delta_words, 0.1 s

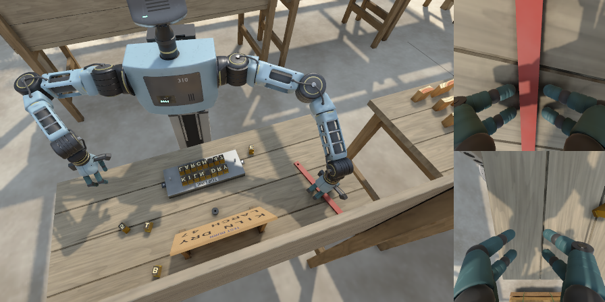R -521 810 411, 0 100 0, 32 0 -95, 42, tips 19 -29 131, 19 29 131, -19 29 131, -19 -29 131. L 396 937 393, 0 100 0, -86 0 -50, 35, tips 19 25 110, 19 -26 110, -19 -26 110, -19 25 110. Base. Camera 1791, -1 84 55, 100 1 0

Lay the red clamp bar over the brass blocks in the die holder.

R right 1 tipaway 0t500500500i500501500m500500500r500500500 L down 3 away 1 tipaway 0 close 12t500497499i500504498m500504498r500496498 B500500500
